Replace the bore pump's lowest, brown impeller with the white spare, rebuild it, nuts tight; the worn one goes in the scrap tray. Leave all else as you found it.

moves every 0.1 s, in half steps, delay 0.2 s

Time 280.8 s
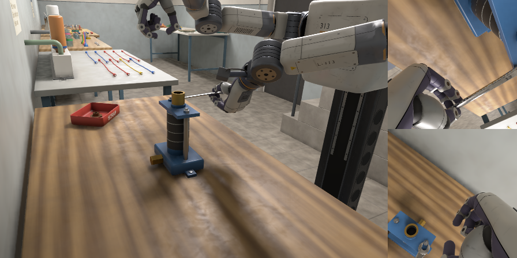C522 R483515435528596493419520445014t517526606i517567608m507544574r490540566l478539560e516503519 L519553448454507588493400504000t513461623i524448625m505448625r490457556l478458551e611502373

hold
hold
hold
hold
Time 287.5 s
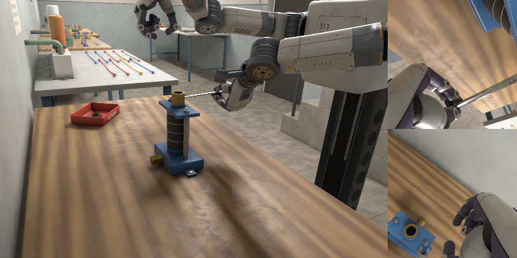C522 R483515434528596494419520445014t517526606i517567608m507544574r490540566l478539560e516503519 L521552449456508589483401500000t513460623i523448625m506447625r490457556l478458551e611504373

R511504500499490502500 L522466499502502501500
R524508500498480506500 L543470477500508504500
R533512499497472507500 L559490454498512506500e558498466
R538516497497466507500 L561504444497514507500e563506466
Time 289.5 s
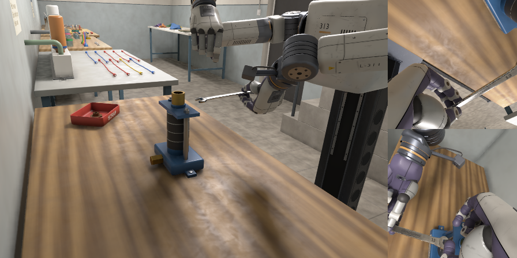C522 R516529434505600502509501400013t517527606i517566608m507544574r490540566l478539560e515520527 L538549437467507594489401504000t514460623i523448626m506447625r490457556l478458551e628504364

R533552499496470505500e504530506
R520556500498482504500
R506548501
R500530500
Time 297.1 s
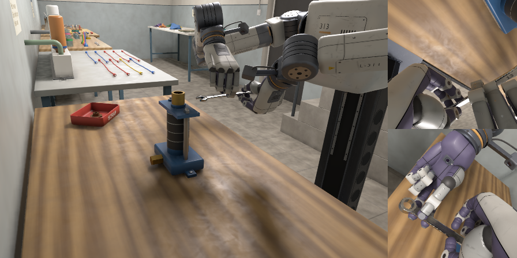C522 R524551432500600500533500406004t517533606i518560608m506543574r490540566l478539559e517534529 L538549437467507594489401504000t514460623i527448625m506447625r490457556l478458551e628504364

Rt500502500i500500499 Li494518491
Rt501501499i501498499r500500499 Lt504471485i497525487
Rt501503498i501496498m500500497r500500497l501500497
Rt500504500i500496500m500500501r499500500l501500500 Lt501470485i494520490m498516490
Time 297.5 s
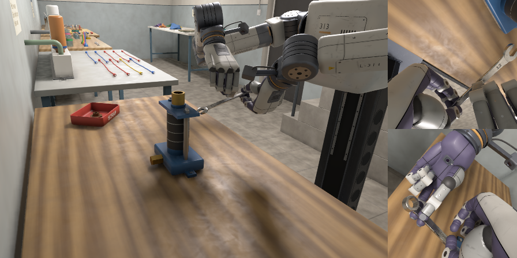C522 R524551432500600500533500406000t517535606i519557608m506543574r490540566l478539559e517534529 L538549437467507594489401504000t516460623i523446626m507448624r490457556l478458551e628504364

Ri500496501m500500501r500500501l500500501
Rt500503501 Lt502470484i494518491
Rt500503500i500498500 Lt503469484i494517492m500514492
Rt500504500
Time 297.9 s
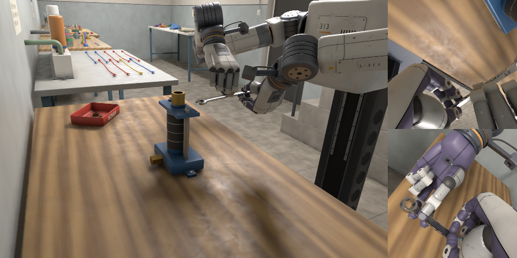C522 R524551432500600500533500406000t518539606i519552608m506543574r490540566l479539559e517534529 L538549437467507594489401504000t515461623i526448625m505448625r490457556l478458551e628504364

Rt500501499i500498498 Li495520490m500513492
Rt500501499i501496498m500500498r500501498l501500498 Lt504471485i497525487m501512493
Rm500500497r500500497l501500497 Lt503471485m499515491
Rt500502499m500500497 Li495521490m496518489
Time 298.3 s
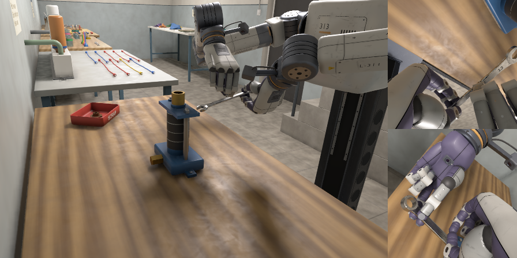C522 R524551432500600500533500406000t517540606i519552608m506543574r490540566l478539560e517534529 L538549437467507594489401504000t515460623i522446626m509448625r490457556l478458551e628504364

Rm500500497r500500497l500501498 Li494518491m497517489
Ri500498499 Li494518491m500515491
Rm500501498r499501498l500501499 Lt502470484i493516492
Rt500501499i500500499r500501500
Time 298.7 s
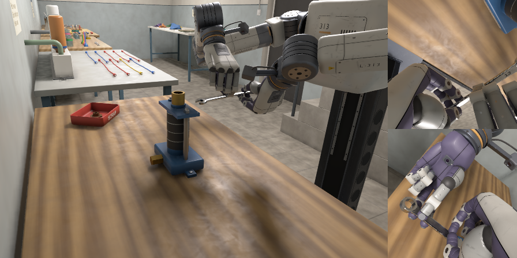C522 R524551432500600500533500406000t517539606i520551608m506543570r490540562l479540556e517534529 L538549437467507594489401504000t515460623i527448626m506447625r490457556l478458551e628504364

Rt500496500i499507500m500500502r500500502l500499501 Li493515493m501513493
Rt500490501i498514500m500500502l500500502 Li491514494
Rt500488502i498515501m500500502r500500502l500500502
Rt500490501m500500502r500500502l500500502 Lt505471485i493518491
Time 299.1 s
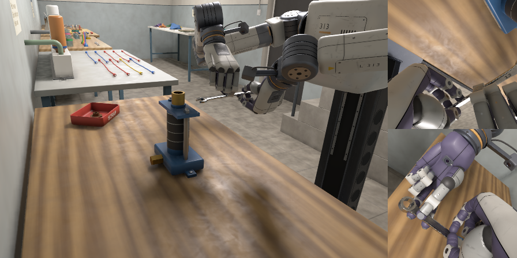C522 R524551432500600500533500406000t517538606i519555607m506544570r490541562l479540556e517534529 L538549437467507594489401504000t513460623i528447626m503447625r490457556l478458551e628504364

Rt500496499i500503500m500500502r500500502 L500500500i494523488
Rt500499499m500500503r500500502
Rl500500501
Li494519490m502515491
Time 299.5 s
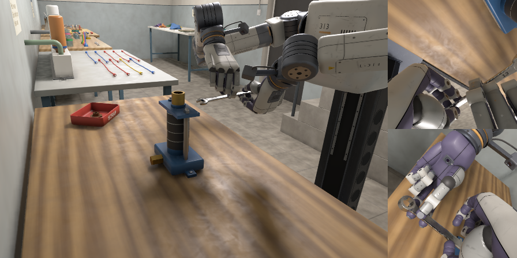C522 R524551432500600500533500406013t517527607i517567608m506544572r490541565l478540559e517534529 L538549437467507594489401504000t512459622i525447626m503447625r490457556l478458551e628504364

Rl501499501
hold
Lt506472486i495520490m499518489
hold
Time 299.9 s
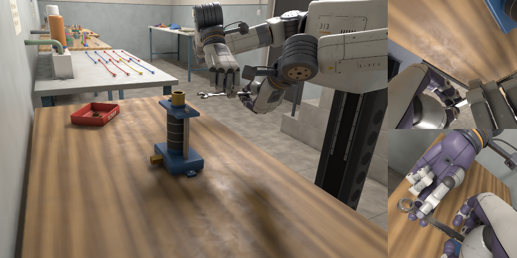C522 R524551432500600500533500406013t517527606i518567608m506544574r490541566l479539560e517534529 L538549437467507594489401504000t511459622i524448625m506446626r490457556l478458551e628504364

hold
R500494500
R500484500
R500474500 Lt508472486
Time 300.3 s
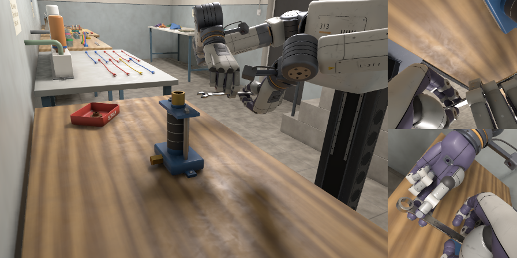C522 R524551432500600500533500406013t517527606i518567608m506544574r490541566l479539560e517534529 L538549437467507594489401504000t511459622i523448625m505446626r490457556l478458551e628504364

R500470500
R500470500
R500472500
R500480500
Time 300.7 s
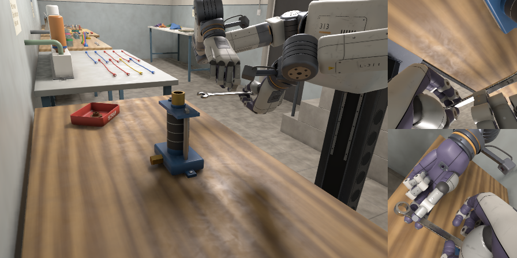C522 R524546432500600500533500406013t517527606i518567608m506544574r490541566l479539560e517532529 L538549437467507594489401504000t511459622i523448625m505446626r490457556l478458551e628504364

hold
hold
hold
R504520500e501506509 Lt509472486
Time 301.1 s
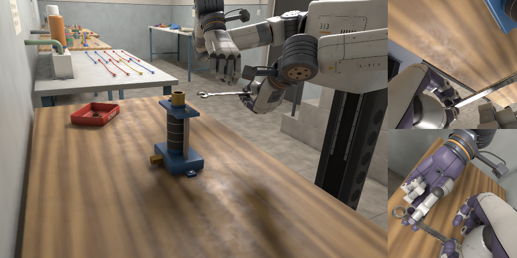C522 R524543432500600500533500406013t517527606i518567608m506544574r490541566l479539560e516529528 L538549437467507594489401504000t511459622i523448625m505446626r490457556l478458551e628504364

R508538501501500498500
R506546502
R502538501
R500522500
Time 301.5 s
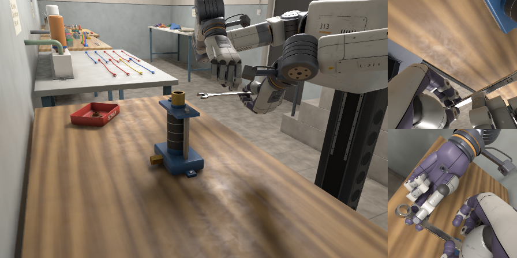C522 R525547433500600500533500406013t517527606i518567608m506544574r490541566l479539560e517531529 L538549437467507594489401504000t511459622i523448625m505446626r490457556l478458551e628504364

hold
hold
hold
Rt500505500i500495500
hold
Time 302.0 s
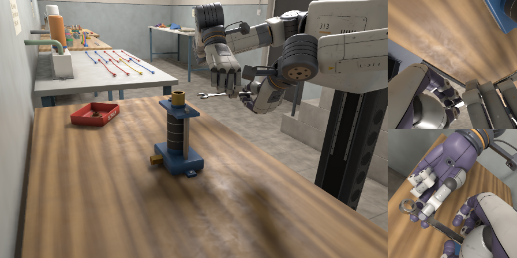C522 R525551433500600500533500406013t517527606i518567608m506544574r490541566l479539560e517533530 L538549437467507594489401504000t511459622i523448625m505446626r490457556l478458551e628504364

Ri500495500
Rt500502500i500495500
Ri500495500
Rt500502500i500495500 Lt510472486m500519488
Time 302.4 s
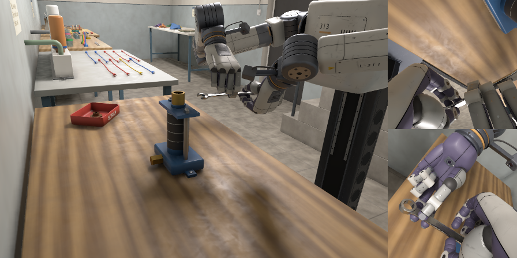C522 R525551433500600500533500406006t517532607i518561608m506544574r490541566l479539560e517533530 L538549437467507594489401504000t511459622i523448625m505446626r490457556l478458551e628504364

Rt500498500i501495500
Rt500501499i500499499
Rt501504498i501497498m500500498r500500498l500500498
Rm500500497r500500497
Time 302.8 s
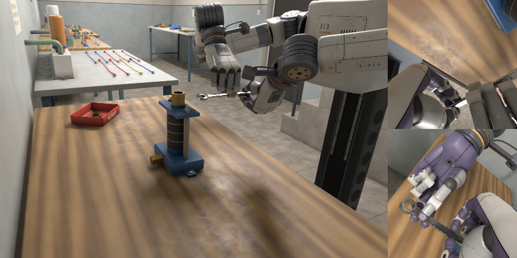C522 R525551433500600500533500406004t517531607i519556609m506544574r490541566l479539560e517533530 L538549437467507594489401504000t512459622i523448625m505446625r490457556l478458551e628504364

Rt501505498i501496498m500500497l501500497
Rm500500497r500500497
Rm500500497r500500497l501500497
Rm500500497
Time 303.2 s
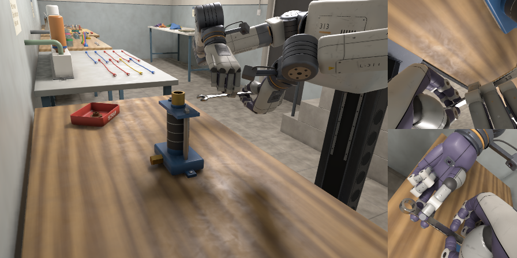C522 R525551433500600500533500406002t518533606i519557608m506544571r490541563l479539557e517533530 L538549437467507594489401504000t512459622i523448625m505446625r490457556l478458551e628504364

Rt500503499m500500497r499500497l500500498
hold
Rm500500497r500501498l500501499
Lt507479490i497516492m500514491
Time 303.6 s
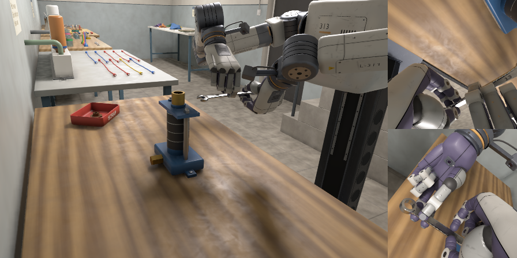C522 R525551433500600500533500406002t518534606i519557608m506544567r490540560l479539554e517533530 L538549437467507594489401504000t512460622i523447625m505446625r490457556l478458551e628504364

Lt502492498i499506498m500505498
Ri500495497r499501499l500501499 Lt500501500i500499500m501499500
R500500500 Lt501502500i500496500m503496500
Lt501504500i500495500m501495500
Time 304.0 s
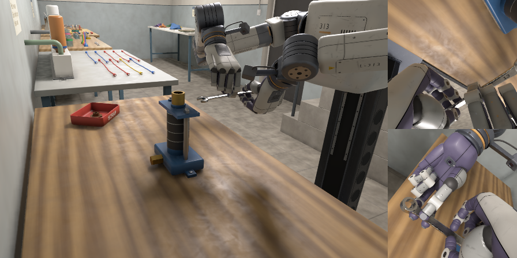C522 R525551433500600500533500406002t518534607i519557608m506544565r490541558l479540553e517533530 L538549437467507594489401504000t511461623i523447626m503446625r490457556l478458551e628504364

Lt502514501i500483500m501485500r500501502l501502503
Lt502512501i500487500m501488500r500502506l500501503
Lt502508501i500492500m501493500r500502506l500501504
Li501499500r500500502
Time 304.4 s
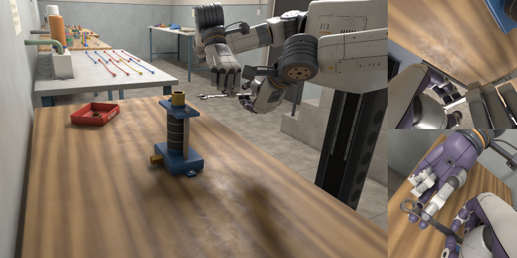C522 R525551433500600500533500406002t518534607i518557608m507544565r490542558l478541553e517533530 L538549437467507594490401504020t513470624i523435626m505435625r490458558l478459553e628504364

Lr500500502
Lr500500502l501502503
hold
Lr500500502l501501503
Lr500500502
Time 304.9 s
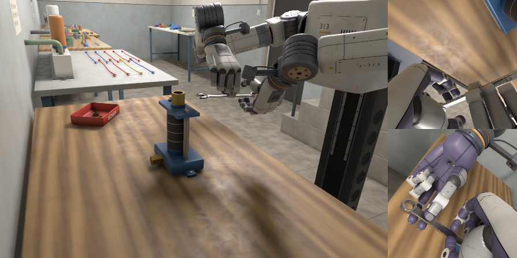C522 R525551433500600500533500406002t518533607i518557608m507544564r490542558l478541553e517533530 L538549437467507594490401504029t514475624i524431626m506432625r490459563l478460557e628504364

L501500498r500500502
L506498481
L513498464
L517498451500500504500
L518500453498500510500
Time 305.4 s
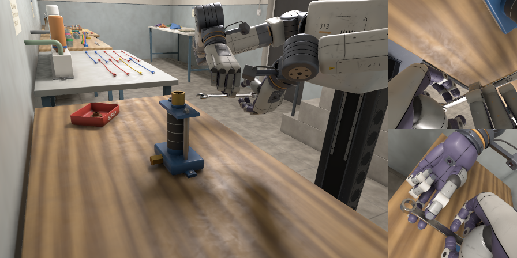C522 R525551433500600500533500406002t518533607i518557608m507544564r490542558l478541553e517533530 L538549436467507594490401504029t515475624i524431626m506432625r490460566l479461560e628504364

L513502471497500512500
L507502490497500512500
R495498502
R491496505
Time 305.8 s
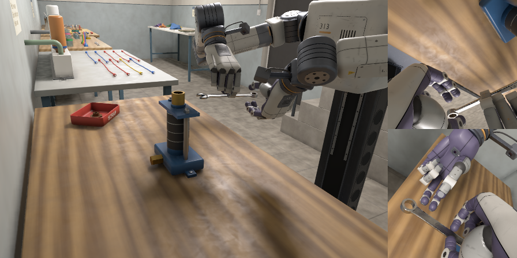C522 R525551433500600500533500406002t518533607i518557608m507544564r490542558l478541553e517533530 L541549427467507594495400505029t515475624i524431626m506432625r490460566l479461560e635506361

R492496503
hold
hold
hold
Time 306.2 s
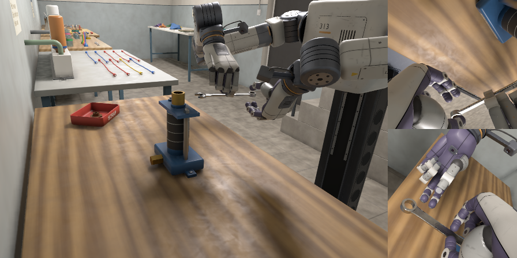C522 R524551433501600500533500406002t518533607i518557608m507544564r490542558l478541553e517533530 L541549427466506594498400506029t515475624i524431626m506432625r490460566l479461560e636506361

L489504521499506506500
L480508541498508510500
L479508550497508507500
L484504543
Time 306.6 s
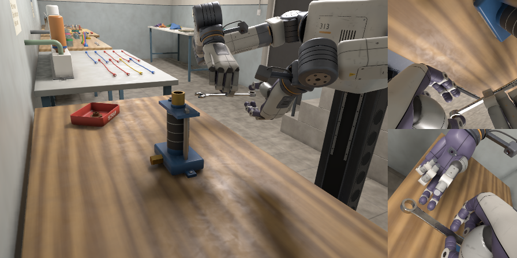C522 R524551433500600500533500406002t518533607i518557608m507544564r490542558l478541553e517533530 L540549430468506595500400506029t515475624i524431626m506432625r490460566l479461560e635506361

L493500527
hold
hold
hold
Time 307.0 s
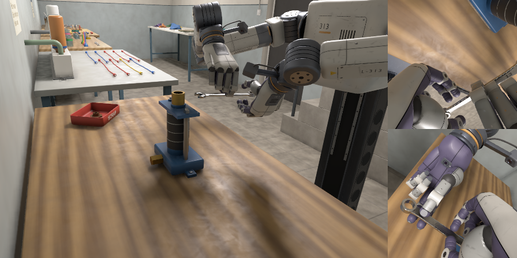C522 R524551433500600500533500406002t518533607i518557608m507544564r490542558l478541553e517533530 L538550437471506595502400507029t515475624i524431626m506432625r490460566l479461560e629507363

hold
Lt500495500i500506500m500505500
hold
Li500507500m500506500
Lt500496500i500507499m500506499
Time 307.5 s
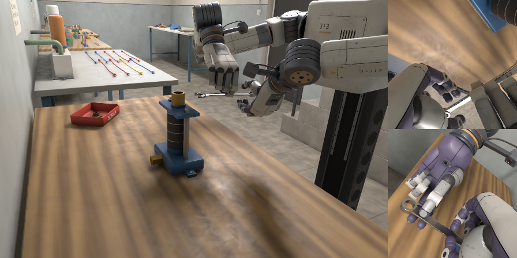C522 R524551433500600500533500406002t518533607i518557608m507544564r490542558l478541553e517533530 L538550437470506595502400507023t515473624i524434626m506434626r490460566l479461560e629507363

Li500507499m500505499
Lt500496500i500506500m500505500
Lt500496500i500504500m500504500
Lt500496500i500505500m500504500
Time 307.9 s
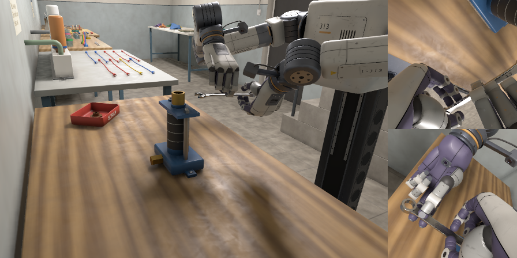C522 R524551433500600500533500406002t518533607i518557608m507544564r490542558l478541553e517533530 L538550437470506595502400507011t515468624i524443625m506441625r490460566l479461560e629507363

Lt500496500i500505500m500505500
Lt500496500m500504500
Lt501493498i498505498m500502499
Lt503476490i496512494m499509494r500500498l500499498
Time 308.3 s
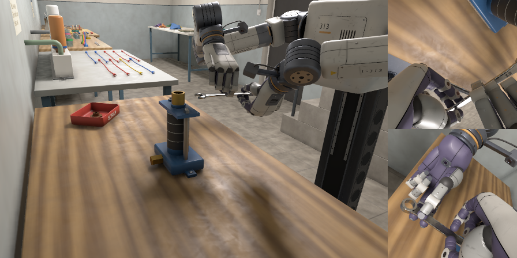C522 R524551433500600500533500406002t518533607i518557608m507544564r490542558l478541553e517533530 L538550437470506595502400507003t515464625i525447626m506447625r490460566l479461560e629507363

Lt505462479i494519490m499516489r500500497l501500497
Lt506460475i494522488m498518488r500500497l501500497
Lt507460476i493523488m499519488r500500497l501500497
Lr500500497
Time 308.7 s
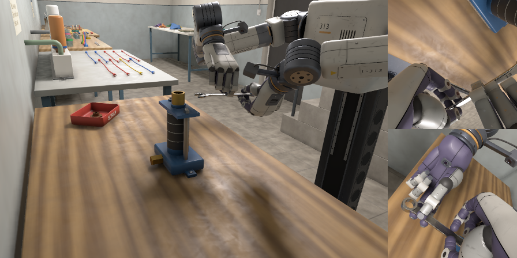C522 R524551433500600500533500406002t518533607i518557608m507544564r490542558l478541553e517533530 L538550437470506595502400507000t515461623i524448625m505448624r490460564l479461557e629507363

Lr500500497l500500498
Lr500500497l500500498
hold
Rt499503498i501497498 Lt506461476r500499497l500499498
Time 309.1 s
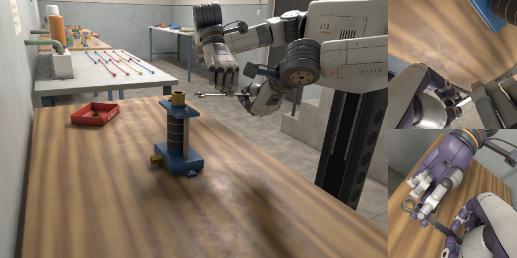C522 R524551433500600500533500406002t518533607i518557608m507544564r490542558l478541553e517533530 L538550437470506595502400507000t515460623i524448626m506448624r490460560l479461554e629507363

R500498500t499501499i500499499
Rt500499500i500501500
R500496500t500496500i499503500 Lr500499499l500499499
R500492500t500494500i499505500
R497468501t500490500i499510500m500499504r500500502l500500502
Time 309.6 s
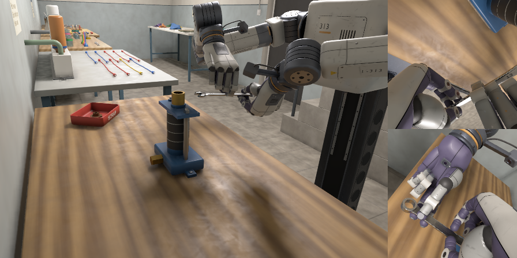C522 R524550433500600500533500406003t518533607i518557608m507544564r490542558l478541553e517533530 L538550437470506595502400507000t515460623i524448626m506448624r490459557l478460552e629507363

R496444500500504500500t499496500m500500506 Li493524487r499499499l500499499
R483432499502516496500m500500506r500499506l501499505
R470440500505530493500i500501500m500500505l501499504
R456454501506538492500t500501500m500500504r500499505l501499504
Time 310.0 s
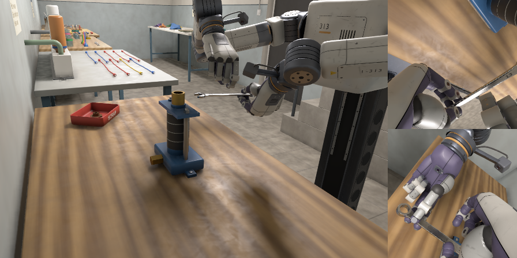C522 R523543433501600500531500405016t518525607i517567608m507543569r490542560l478541554e516530529 L538550437470506595502400507000t515460623i524448626m506448624r490458556l478458551e629507363

R454466502504540491500r500500502l500500502 L498500504
R454474500503540493500r500500502l500500501 L491496516501494498500
R456474501503540493500 L481492533500488496500e473476512
R456476501505540493500 L467486556499482493500
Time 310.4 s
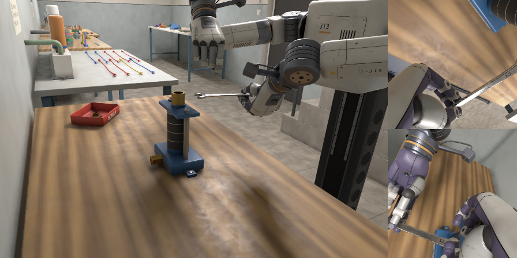C522 R515534433507600502506502400014t517526607i517567608m506543574r490541565l479539559e515524528 L538550437470506595502400507000t515460623i523448626m506448624r490458556l478458551e629507363

R455476503506540492500 L457484569498480490500
R455476503506540492500 L450486561498480490500
R455474503503540493500e497468497 L446492540499484491500
R456476501503540493500 L452500514500490496500
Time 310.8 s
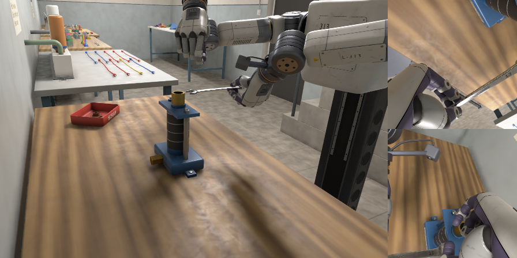C522 R507529434513599503479506402014t517526607i517567608m506543574r490541566l478539559e515520528 L530547448460509591496400508000t515460623i523448626m506448624r490458556l478458551e622501367

R458474501503538493500 L465506496
R456476501506540492500 L480506491
R456474501506540492500
R456474501506540492500
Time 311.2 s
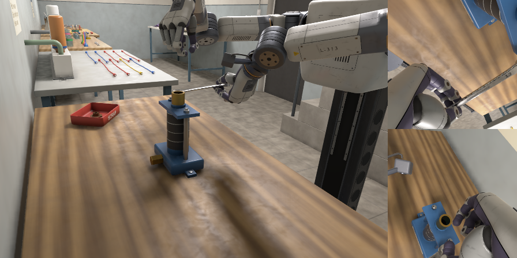C522 R498524434520598501454510412014t517526607i517567608m506543574r490541566l478539559e514514527 L522548451455510588492401508000t515460623i523448626m506448624r490458556l478458551e613498372

R458474501503540493500 Lt506462477m498518489r500499500
R458476501503538493500
R460478502505536493500
R466482503504530495500
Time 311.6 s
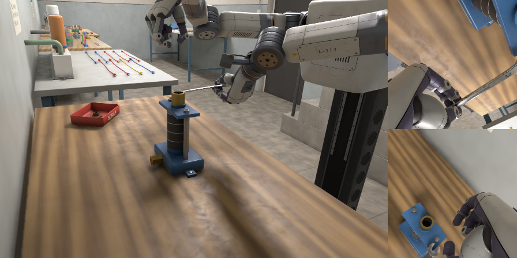C522 R490519434525597498432516428014t517526607i517567608m506543574r490541566l478539559e515508523 L521548451455510588492401508000t515460623i523448626m506448624r490457556l478458550e612499372

R476486500503522497500
R484490502501516498500
R491494501501510498500
hold
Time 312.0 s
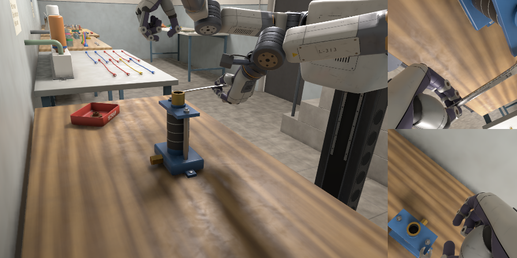C522 R484516434528596495421520442014t517526607i517567608m506543574r490541566l478539559e516504520 L521548450454510588492401508000t515460623i523448626m507448624r490457556l478458550e612499372

hold
R500498500
hold
hold
L496498505499492497500
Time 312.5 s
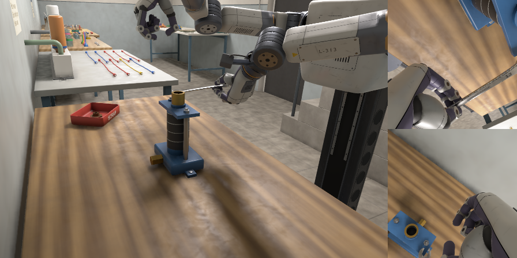C522 R483515434529596494419521445014t517526607i517567608m506543574r490541566l478539559e516503519 L521548450454510588492401508000t515460623i523448626m507448624r490457556l478458550e612499372

L491496511496482494500
L485494524495472496500
L479496534497466497500e474424539
L476498540498464499500e464410558
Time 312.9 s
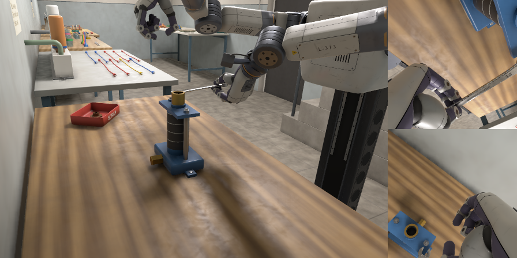C522 R483515434529596494419521445014t517526607i517567608m506543574r490541566l478539559e516503519 L520548451450512586490401508000t515460623i523448626m507448624r490457556l478458550e612496373

L474500541500464500500e457392584
L473500538500462500500e455380614
L470500535500462500500e457384636
L468498530500464500500
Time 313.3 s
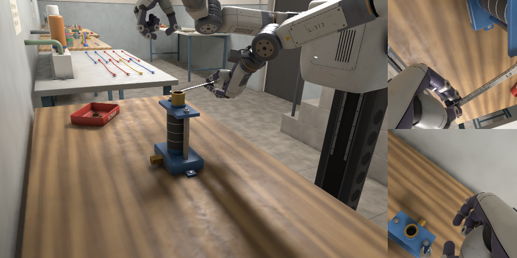C522 R483515434529596494419521445014t517526607i517567608m506543574r490541566l478539559e516503519 L515547458432513572487401506000t515460623i523448626m507448624r490457556l478458550e605479384

R500500500 L469498526500466500500
L474500519500472500500
L481500514500480500500
L489500506
